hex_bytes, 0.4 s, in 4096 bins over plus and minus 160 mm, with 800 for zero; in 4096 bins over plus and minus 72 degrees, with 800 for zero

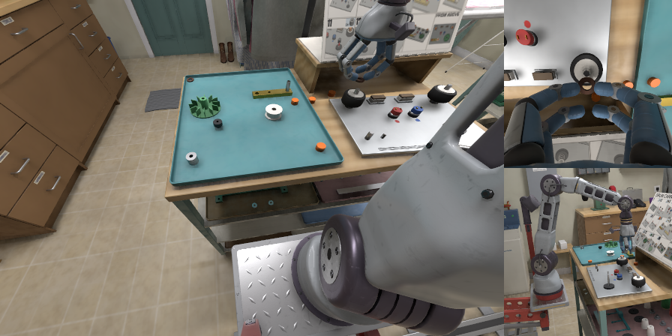R 287 233 476, 0 100 -1, -100 0 -9, 18, tips 18 -18 131, 18 16 131, -18 14 131, -18 -13 130. Base. Camera 317, 0 81 58, 100 0 0

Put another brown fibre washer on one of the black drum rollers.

8907FB8AD8017F27FFFA3800800800800800800800800800800800800800800800
